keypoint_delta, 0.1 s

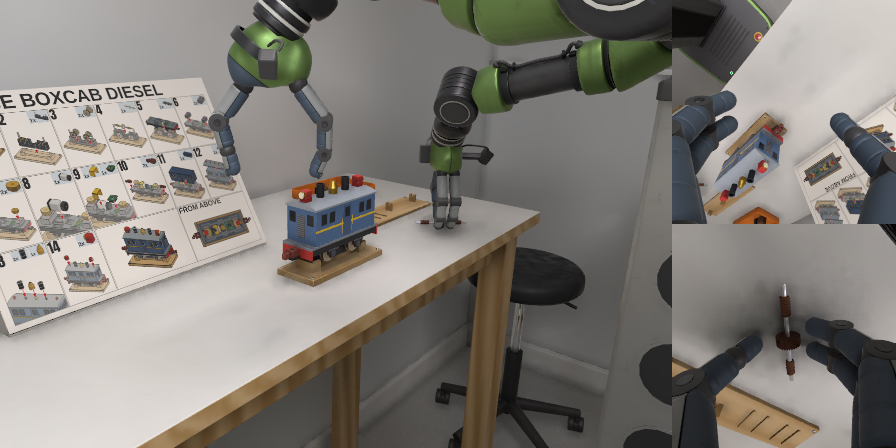R 200 331 1057, 1 100 -2, 6 -2 -100, 36, tips 0 -27 146, 12 26 147, -12 26 147. L -68 149 673, 3 100 0, -100 3 1, 79, tips 0 49 145, 12 -47 147, -12 -47 146. Base. Camera 351, 1 31 95, 100 -2 0

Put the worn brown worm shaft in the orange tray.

R500502499501500496499501505t500500500i500500500m500500500 L500500500496500500505500499t500500500i500499500m500499500
